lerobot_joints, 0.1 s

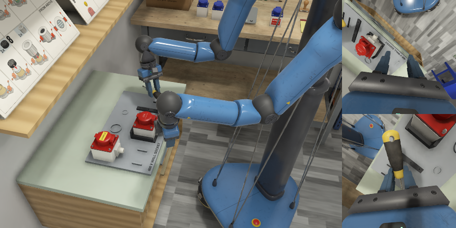R joints 26 7 96 16 -110 63, 433 -325 91, -2 29 -96, 100 9 1, 26. L joints -17 25 85 18 -111 10, 532 11 178, -11 -27 -96, 22 93 -28, 47. Torso joints 845. Base. Camera 868 694 1025, -33 -64 -69, -89 46 -1
{"right_j1.pos": 26.0, "right_j2.pos": 6.6, "right_j3.pos": 95.6, "right_j4.pos": 15.7, "right_j5.pos": -110.1, "right_j6.pos": 63.1, "right_grip.pos": 28, "left_j1.pos": -17.0, "left_j2.pos": 25.2, "left_j3.pos": 85.0, "left_j4.pos": 17.9, "left_j5.pos": -111.1, "left_j6.pos": 9.7, "left_grip.pos": 50, "t1.pos": 845.0, "forward.pos": 0.0, "left.pos": 0.0, "turn_left.pos": 0.0}

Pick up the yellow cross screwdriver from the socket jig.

{"right_j1.pos": 27.9, "right_j2.pos": 5.7, "right_j3.pos": 97.0, "right_j4.pos": 21.3, "right_j5.pos": -110.1, "right_j6.pos": 69.9, "right_grip.pos": 0, "left_j1.pos": -19.7, "left_j2.pos": 26.7, "left_j3.pos": 83.8, "left_j4.pos": 22.4, "left_j5.pos": -111.0, "left_j6.pos": 11.1, "left_grip.pos": 50, "t1.pos": 845.0, "forward.pos": -0.1, "left.pos": 0.1, "turn_left.pos": 0.0}
